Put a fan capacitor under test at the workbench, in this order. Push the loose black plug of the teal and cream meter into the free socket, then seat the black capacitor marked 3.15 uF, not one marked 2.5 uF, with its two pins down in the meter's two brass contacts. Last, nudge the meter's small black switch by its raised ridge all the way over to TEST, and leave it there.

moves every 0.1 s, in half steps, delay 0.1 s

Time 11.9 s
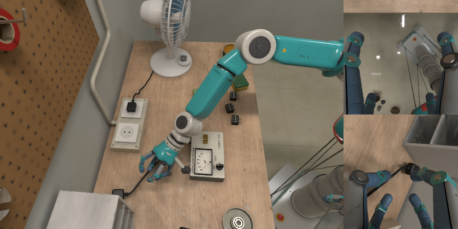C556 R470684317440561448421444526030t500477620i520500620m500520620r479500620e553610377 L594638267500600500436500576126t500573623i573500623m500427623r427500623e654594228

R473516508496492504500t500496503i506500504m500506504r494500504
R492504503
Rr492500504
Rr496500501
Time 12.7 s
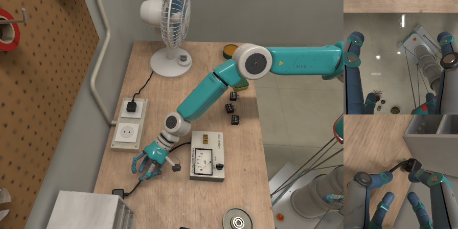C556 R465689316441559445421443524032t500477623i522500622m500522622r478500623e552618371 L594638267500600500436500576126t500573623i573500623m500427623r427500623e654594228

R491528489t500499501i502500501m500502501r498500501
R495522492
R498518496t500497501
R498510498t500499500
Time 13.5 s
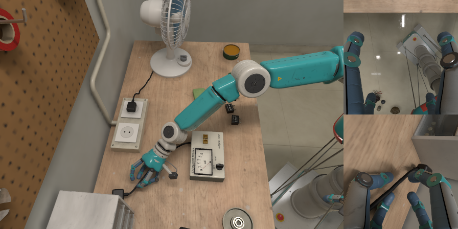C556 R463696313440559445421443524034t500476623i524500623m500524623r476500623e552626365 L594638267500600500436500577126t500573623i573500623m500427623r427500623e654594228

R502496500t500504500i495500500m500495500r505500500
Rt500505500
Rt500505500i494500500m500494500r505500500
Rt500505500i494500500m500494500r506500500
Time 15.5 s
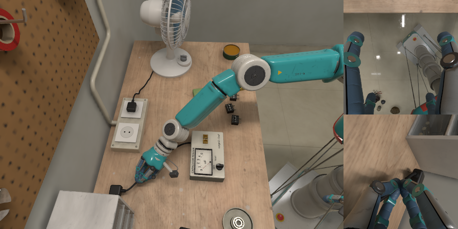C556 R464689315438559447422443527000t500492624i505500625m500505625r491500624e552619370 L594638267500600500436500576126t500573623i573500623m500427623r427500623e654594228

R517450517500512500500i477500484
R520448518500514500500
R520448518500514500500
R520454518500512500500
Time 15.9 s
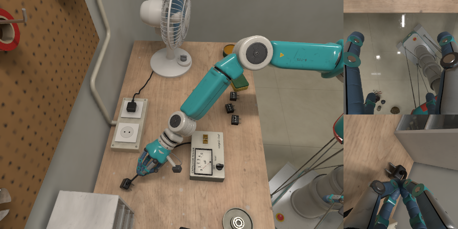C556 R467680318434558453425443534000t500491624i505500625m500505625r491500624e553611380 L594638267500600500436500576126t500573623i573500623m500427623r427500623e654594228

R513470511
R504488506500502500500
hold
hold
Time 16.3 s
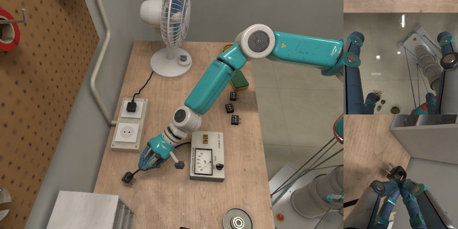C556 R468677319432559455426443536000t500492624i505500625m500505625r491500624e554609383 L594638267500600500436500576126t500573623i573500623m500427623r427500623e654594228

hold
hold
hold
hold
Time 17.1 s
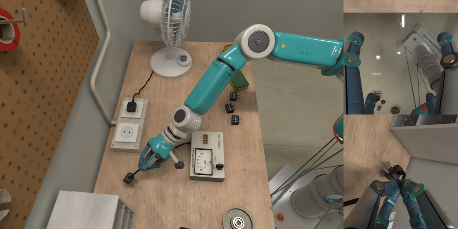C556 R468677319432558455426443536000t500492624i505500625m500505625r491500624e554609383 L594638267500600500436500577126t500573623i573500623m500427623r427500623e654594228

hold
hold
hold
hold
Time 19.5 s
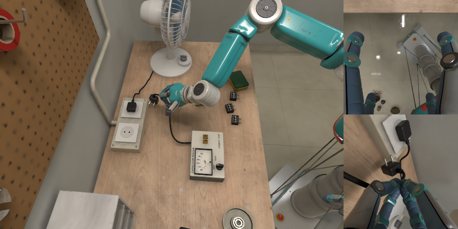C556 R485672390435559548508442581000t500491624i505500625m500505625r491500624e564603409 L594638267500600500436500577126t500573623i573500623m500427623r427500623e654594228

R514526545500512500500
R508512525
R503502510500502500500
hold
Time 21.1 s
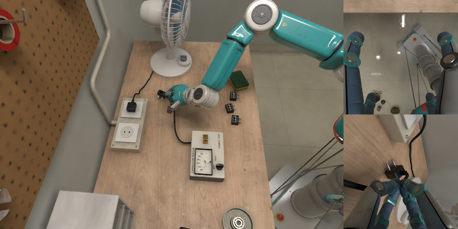C556 R488683396440558555518442580000t500492624i505500625m500505625r491500624e562607407 L594638267500600500436500576126t500573623i573500623m500427623r427500623e654594228

R488516475498508500500e478510458
R486516475498508500500
R486516475500508500500
R488516475500508498500
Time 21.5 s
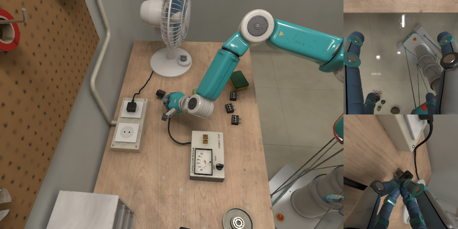C556 R485687391444558559523443579000t500492624i505500625m500505625r491500624e557610398 L594638267500600500436500577126t500573623i573500623m500427623r427500623e654594228

R488516475500508498500
R488518475500508500500
R488520477500508500500
R490520479498508500500
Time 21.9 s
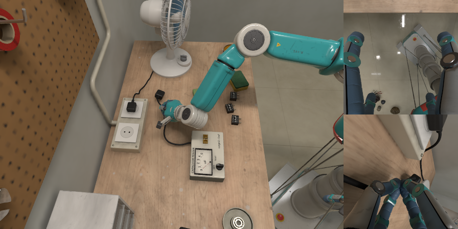C556 R482691386448558562528443577000t500492624i505500625m500505625r491500624e554615389 L594638267500600500436500576126t500573623i573500623m500427623r427500623e654594228

R490520481498506500500
R491518485500506500500
R495510490
hold
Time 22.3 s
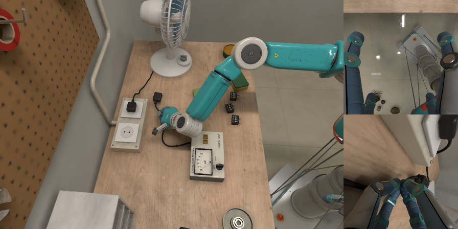C556 R480695382451558565531443576000t500492624i505500625m500505625r491500624e552620383 L594638267500600500436500576126t500573623i573500623m500427623r427500623e654594228

hold
hold
R502494500t500512492i482500488m500481487r519500488
Rt500493499i505500498m500505497r497500498
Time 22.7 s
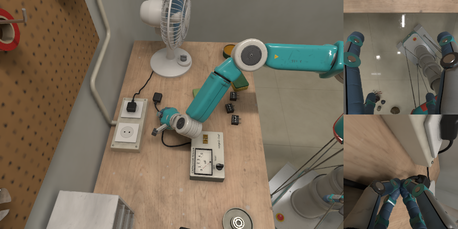C556 R480695382451558564531443576000t500491624i505500625m500505625r491500624e552619383 L594638267500600500436500576126t500573623i573500623m500427623r427500623e654594228

R502492500t500474500i532500500m500532499r472500500
R502492500t500465500i540500499m500539499r463500500
R502492500t500464497i536500499m500536499r464500498
R502490500t500472495r480500498
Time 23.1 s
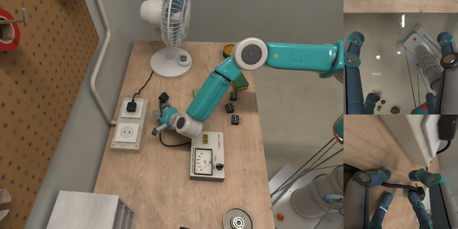C556 R480694382450558564531443576069t500458623i541500624m500540624r458500624e553619383 L594638267500600500436500576126t500573623i573500623m500427623r427500623e654594228

R506482496t500480496
R511474491
R513468487
R513464489500498500500t500498500
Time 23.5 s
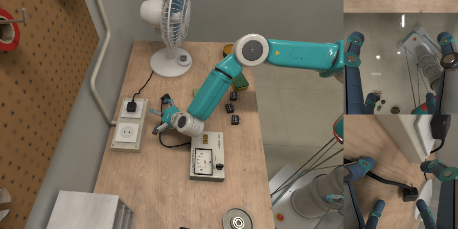C556 R482690380450559564531443576090t500443620i546500623m500547623r453500623e553616384 L594638267500600500436500577126t500573623i573500623m500427623r427500623e654594228

R514462501500496500500t500502501r501500500
R513462515500494500500t500504501
R511466531500492502500t500505502
R508470544500488502500t500505501
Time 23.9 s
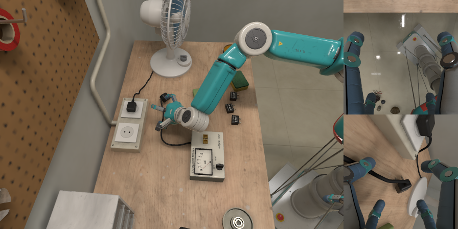C556 R484682383447558562528443577087t500447621i547500623m500547623r453500623e555610391 L594638267500600500436500577126t500573623i573500623m500427623r427500623e654594228

R506474548500488500500t500505501
R506476548502488500500t500505501
R506478546502488502500t500505501
R505480540500490502500t500504501
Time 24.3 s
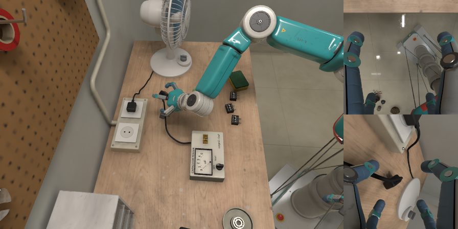C556 R485678392442558557521442579081t500453623i547500623m500547623r454500623e560606403 L594638267500600500436500577126t500573623i573500623m500427623r427500623e654594228

R504486526
R503494510500498500500
Rt500499500
R500498500t500499500
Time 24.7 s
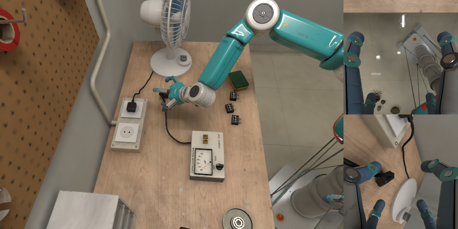C556 R486676395440558556519443580079t500455623i547500623m500547623r454500623e562605406 L594638267500600500436500576126t500573623i573500623m500427623r427500623e654594228

hold
R500498500
R492504497
R481508492
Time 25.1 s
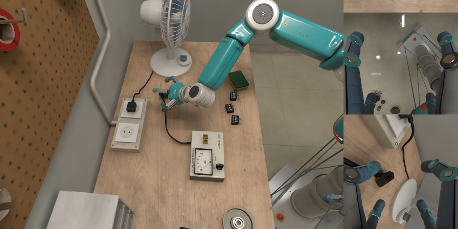C556 R485677395440558556519443580080t500454623i547500623m500547623r454500623e561605405 L594637267500600500436500577126t500573623i573500623m500427623r427500623e654594228

R475510490
R475510488
R475510490
R475508492
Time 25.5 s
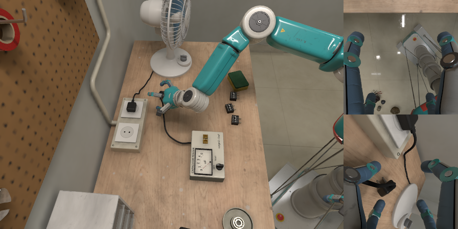C556 R479680393440557556519442580080t500454623i547500623m500547623r454500623e558608400 L594638267500600500436500577126t500573623i573500623m500427623r427500623e654594228

R475504492
R475502494e490506473
R476502496
R476500496
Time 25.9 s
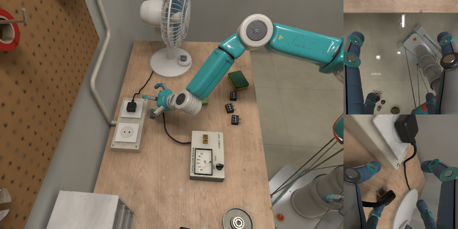C556 R473681391440557556519442580080t500454623i547500623m500547623r454500623e556610394 L594638267500600500436500576126t500573623i573500623m500427623r427500623e654594228

R476500498
R478498500
R488498499
hold
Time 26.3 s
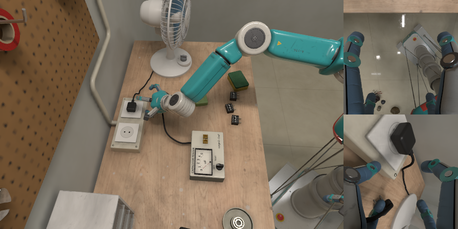C556 R468681391440557556519442580080t500454623i547500623m500547623r454500623e555612391 L594638267500600500436500576126t500573623i573500623m500427623r427500623e654594228

hold
R513496511
R522494522
R528492528
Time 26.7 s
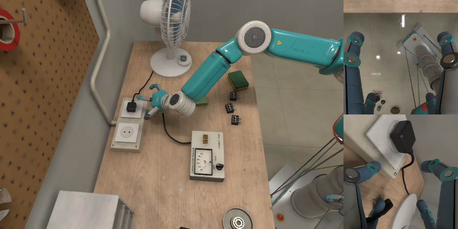C556 R471681393440557556519442580080t500454623i547500623m500547623r454500623e556611394 L594638267500600500436500576126t500573623i573500623m500427623r427500623e654594228

R528490528
R524476526500498500500
R520462524500496498500
R516452525500494500500
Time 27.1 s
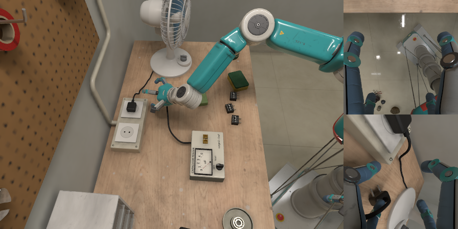C556 R476677398439558555517443580080t500454623i547500623m500547623r453500623e560607402 L594638267500600500436500576126t500573623i573500623m500427623r427500623e654594228

R514450529500494500500r500500501
R518462543502492500500
R521478556502490500500
R521490564500490500500r502500500
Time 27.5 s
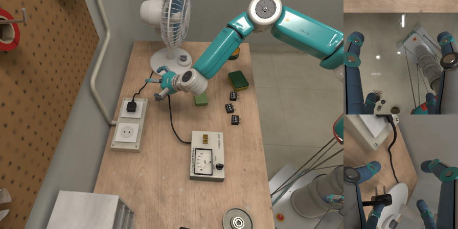C556 R479670406436558551513442581080t500454623i547500623m500547623r452500624e567603413 L594638267500600500436500576126t500573623i573500623m500427623r427500623e654594228

R523498560500490500500
R520510549500490500500
R515520537500492500500
R512528527500494502500
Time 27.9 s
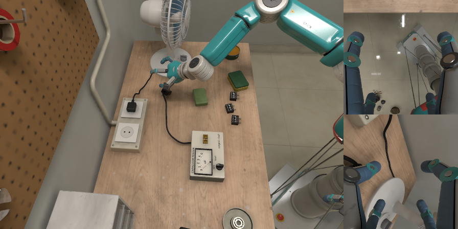C556 R483672417433558546507442581080t500454623i547500623m500547623r454500623e573603422 L594638267500600500436500577126t500573623i573500623m500427623r427500623e654594228

R510528521500496502500
R507516511500498500500
hold
hold
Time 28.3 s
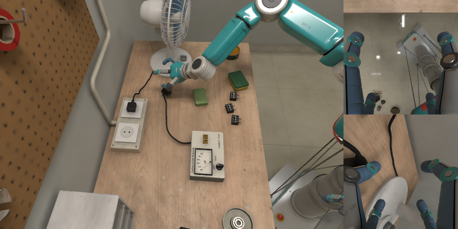C556 R485676420432558545505442581080t500454623i547500623m500547623r454500623e574603423 L594638267500600500436500577126t500573623i573500623m500427623r427500623e654594228

hold
R502508506500498500500
R505520510500496500500
R505524508500494500500
R502522504500494500500
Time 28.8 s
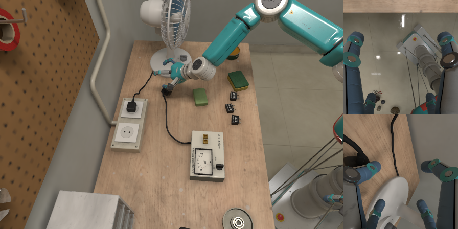C556 R485679421431558544504442582080t500454623i547500623m500547623r454500623e574604423 L594638267500600500436500576126t500573623i573500623m500427623r427500623e654594228

R496514498500496500500
R491504491500496502500
R489500485
R489500485500498500500
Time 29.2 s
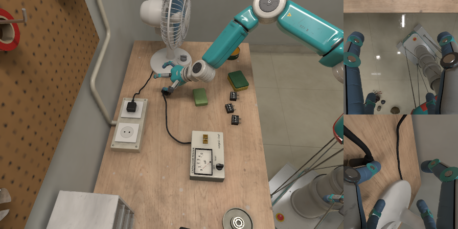C556 R484682420429557542501442581080t500454623i547500623m500547623r454500623e572605421 L594638267500600500436500576126t500573623i573500623m500427623r427500623e654594228

R489498487500496500500
R491498487500496500500
R491500487500496500500
R489502487500494500500
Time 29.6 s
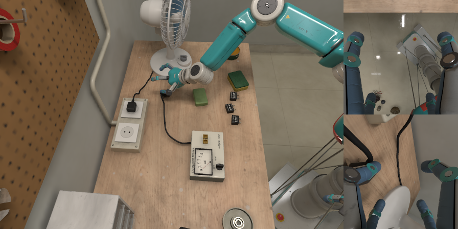C556 R481683416428557540499442581080t500454623i547500623m500547623r454500623e570606419 L594638267500600500436500576126t500573623i573500623m500427623r427500623e654594228

R489504487500494500500
R489506487500496500500
R491508487t500498500
R491508489500498500500t500497500
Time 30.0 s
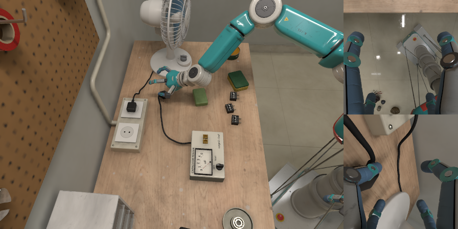C556 R479684413427557537496442582078t500456623i547500623m500547623r454500623e568607417 L595637267500600500436500577126t500573623i573500623m500427623r427500623e654594228

Rt500496500
R500500500
Rt500497500
hold
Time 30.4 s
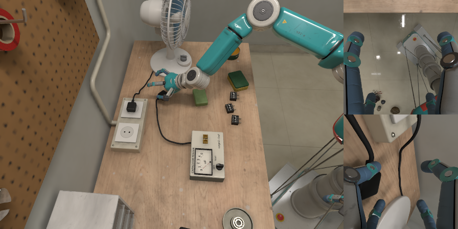C556 R478685412427557537496442582080t500454623i547500623m500547623r454500623e567607416 L594638267500600500436500577126t500573623i573500623m500427623r427500623e654594228

hold
hold
R500496494
R499494490500504498500t500499500
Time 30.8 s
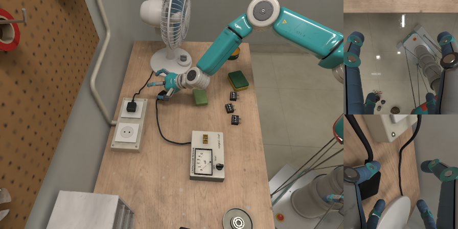C556 R478685412427557537496442581081t500453623i547500623m500547623r454500623e567607416 L594638267500600500436500576126t500573623i573500623m500427623r427500623e654594228

R503496486500506498500
R509500485500506500500
R513502485500504500500
R513504487500504500500
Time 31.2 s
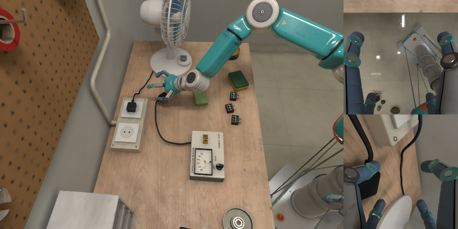C556 R479685409429558540499442582081t500453623i547500623m500547623r454500623e566608414 L594638267500600500436500577126t500573623i573500623m500427623r427500623e654594228

R511506489500504500500
R509510489t500499500
R506514496500502500500
R502516502
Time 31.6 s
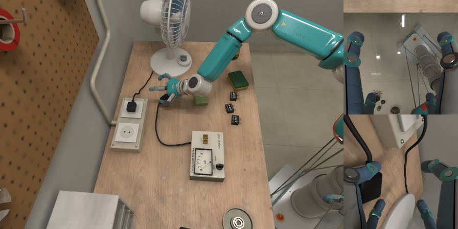C556 R480687406429558541501443582078t500455623i547500623m500547623r454500623e565608413 L595638267500600500436500576126t500573623i573500623m500427623r427500623e654594228

hold
hold
Rt500495501
R502504504
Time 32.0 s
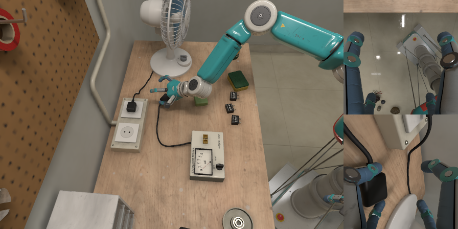C556 R480688406430558541501443582077t500456623i547500623m500547623r454500623e564609412 L595638267500600500436500577126t500573623i573500623m500427623r427500623e654594228

Rt500494501
hold
Rt500494500
Rt500494500
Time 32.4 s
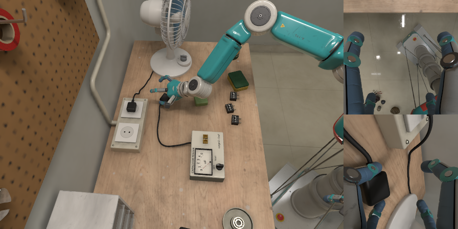C556 R481688406430558541501443582078t500455623i547500623m500547623r454500623e564609412 L595638267500600500436500576126t500573623i573500623m500427623r427500623e654594228

Rt500493500
R500498502
R500492502
R498486500t500493500
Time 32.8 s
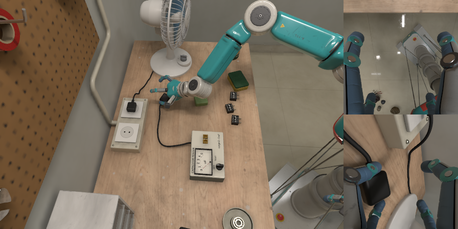C556 R481688407430558542501442582079t500454623i547500623m500547623r454500623e565609413 L595638267500600500436500577126t500573623i573500623m500427623r427500623e654594228

R498480494
R499476492502498500500
R505474490506498498500t500497500
R513476485509494493500
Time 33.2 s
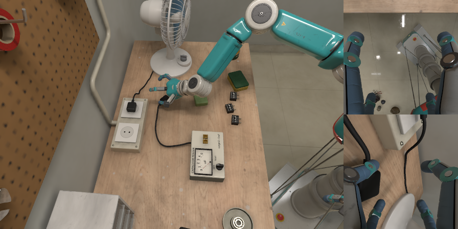C556 R480684405430558542500441581083t500450623i547500623m500547623r454500623e565607413 L594638267500600500436500576126t500573623i573500623m500427623r427500623e654594228

R522482478513490489500t500499500
R530486475517490487500t500501500
R532488475519490486500
R528488478517490487500t500501500
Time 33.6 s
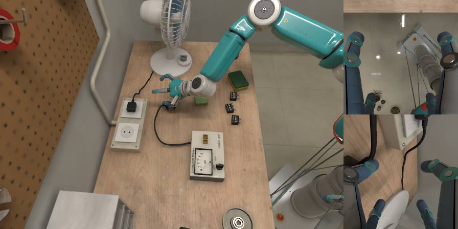C556 R485681400432559544490433574082t500452623i547500623m500547623r454500623e566605414 L594637267500600500436500576126t500573623i573500623m500427623r427500623e654594228

R521490482513492489500
R513494489507494493500
R508496495
hold
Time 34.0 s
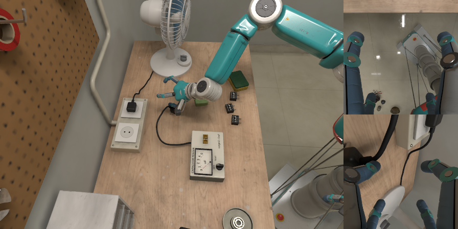C556 R489680397433560545481428567080t500453623i547500623m500547623r454500623e567604414 L594638267500600500436500577126t500573623i573500623m500427623r427500623e654594228

hold
Rt500500499
hold
hold
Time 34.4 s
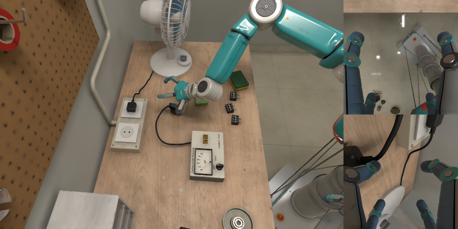C556 R489680397433560545481428567081t500453623i547500623m500547623r454500623e567604414 L594638267500600500436500577126t500573623i573500623m500427623r427500623e654594228

hold
Rt500500501
hold
hold
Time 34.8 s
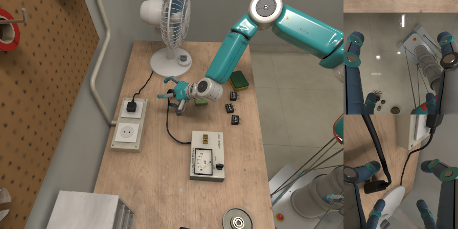C556 R489680397433560545481428567081t500453623i547500623m500547623r454500623e567604414 L594638267500600500436500577126t500573623i573500623m500427623r427500623e654594228

R518494519495512508500t500505500i495500500m500495500r505500500
R531492534489522517500
R532492544486526519500r504500500
R524496546481526518500t500508499i488500499m500488499r511500498
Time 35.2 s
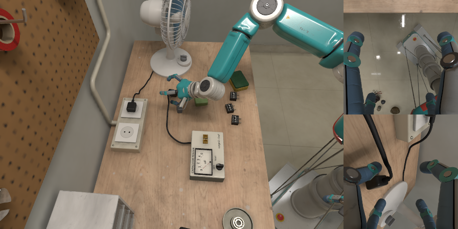C556 R494679403434557549497432574072t500457623i543500623m500543623r458500623e570604418 L594637267500600500436500576126t500573623i573500623m500427623r427500623e654594228

R518500547477526516500t500501500i499500500m500499500r501500500
R512502547477526516500r499500500
R506506546479528518500
R500512544481528518500
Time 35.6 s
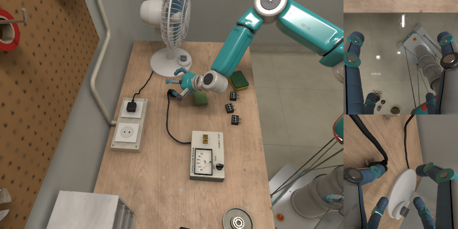C556 R496679412437557552517444581068t500459623i540500623m500540623r460500623e573604422 L594637267500600500436500576126t500573623i573500623m500427623r427500623e654594228

R495514537485522513500
R496514526491516509500
R497506514494510504500
R500500504e496496494
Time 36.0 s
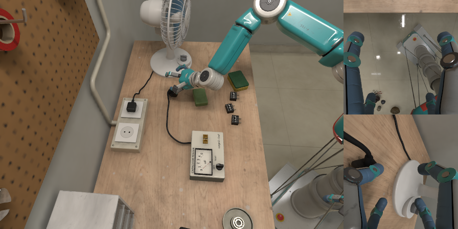C556 R496683419440556557535455582070t500458623i541500623m500541623r459500623e572605422 L594638267500600500436500577126t500573623i573500623m500427623r427500623e654594228

hold
hold
R500504494
R497510486
